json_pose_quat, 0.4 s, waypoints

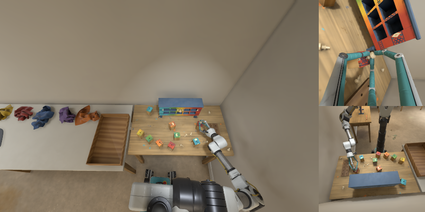R 611 -364 915, 82 31 -49, 53 -74 41, 14, tips 0 -13 199, 13 7 199, -11 7 199. Base. Camera 43 -6 2040, 54 5 -84, 8 -100 -1
{"arm": {"position": [0.611, -0.364, 0.915], "rotation": [0.032, 0.785, 0.357, 0.506], "gripper": 0.014, "thumb": [0.000, -0.013, 0.199], "index": [0.013, 0.007, 0.199], "middle": [-0.011, 0.007, 0.199]}, "base": [0.000, 0.000, 0.000]}

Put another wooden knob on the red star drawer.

{"arm": {"position": [0.616, -0.363, 0.911], "rotation": [0.032, 0.783, 0.354, 0.511], "gripper": 0.000, "thumb": [0.001, -0.009, 0.198], "index": [0.002, 0.002, 0.195], "middle": [-0.003, 0.004, 0.197]}}
